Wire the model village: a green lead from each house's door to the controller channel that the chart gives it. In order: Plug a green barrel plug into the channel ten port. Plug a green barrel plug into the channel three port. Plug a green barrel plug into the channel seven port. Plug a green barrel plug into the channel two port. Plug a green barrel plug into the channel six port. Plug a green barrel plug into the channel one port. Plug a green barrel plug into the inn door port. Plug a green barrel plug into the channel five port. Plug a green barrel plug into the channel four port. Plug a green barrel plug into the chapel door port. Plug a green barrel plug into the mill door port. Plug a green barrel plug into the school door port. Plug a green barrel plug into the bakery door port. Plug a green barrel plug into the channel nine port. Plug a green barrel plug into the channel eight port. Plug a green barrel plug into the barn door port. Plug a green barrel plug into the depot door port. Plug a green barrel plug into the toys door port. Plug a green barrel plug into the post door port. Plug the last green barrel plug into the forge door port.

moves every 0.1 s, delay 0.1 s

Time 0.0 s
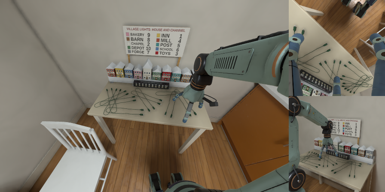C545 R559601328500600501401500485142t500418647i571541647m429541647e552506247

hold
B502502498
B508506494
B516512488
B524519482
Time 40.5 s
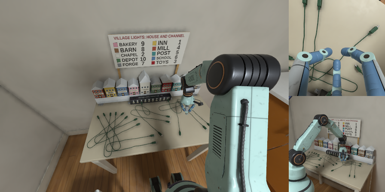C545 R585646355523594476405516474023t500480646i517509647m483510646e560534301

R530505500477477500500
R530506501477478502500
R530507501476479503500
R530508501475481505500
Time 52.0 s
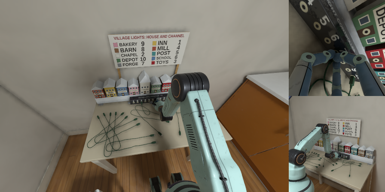C545 R532663396488541591583454531001t500488645i500499639m488506645e542554316

hold
hold
R499500503t500510495i493496495m513491492
R499500501t500499500i500499500m500499500
R499500500t500498500i502501500m497500500
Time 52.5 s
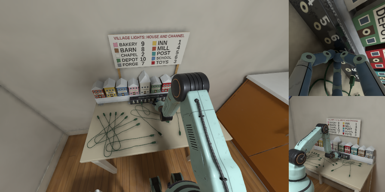C545 R531664395488541591583454531001t500487645i500500639m489508646e542554315

R499500499t500496500i504502500m496501500
hold
R500499499i503501501
R500493494
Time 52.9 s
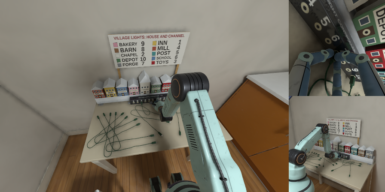C545 R531663395488540591583454531009t500484645i503502639m485509646e542554315

R498487486499500500500
R491480476499500499500
R483475467499502498500i505503502
R470474462500505497500t500498501i509506505m499500501
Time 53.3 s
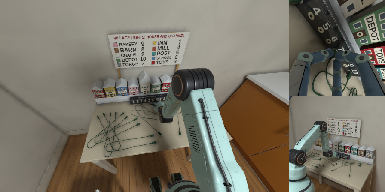C545 R527655385490542590583453531010t500483645i505502640m485509646e539544308

R458477460501507495500i510506505m499501501
R450482460502508493500t500497501i508505504m498501501
R446486462502509493500i505503502
R443490465502510494500i503502502
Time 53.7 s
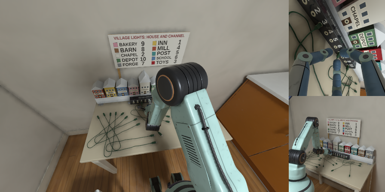C545 R508646368504540592581445520021t500481646i515508645m483510647e520537296

R442494467502511495500i502501501
R439498469501513497500
R438500471500517499500
R441504474498520503500
